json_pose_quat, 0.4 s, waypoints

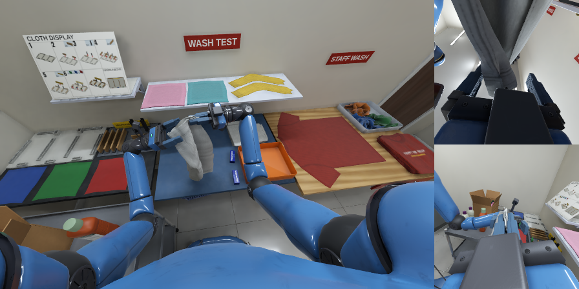R 530 44 1310, -19 98 5, 93 16 34, 8. L 535 107 1258, 9 -95 31, 100 10 0, 94. Base. Head -6 52. Camera 106 -8 1690, 61 -7 -79, -11 -99 0
{"right": {"position": [0.530, 0.044, 1.310], "rotation": [0.472, -0.338, -0.599, -0.551], "gripper": 0.008}, "left": {"position": [0.535, 0.107, 1.258], "rotation": [0.599, 0.394, 0.435, -0.545], "gripper": 0.094}, "base": [0.000, 0.000, 0.000], "head": [-0.106, 0.906]}

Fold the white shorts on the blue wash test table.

{"right": {"position": [0.530, 0.044, 1.311], "rotation": [0.472, -0.336, -0.599, -0.553], "gripper": 0.006}, "head": [-0.105, 0.908]}
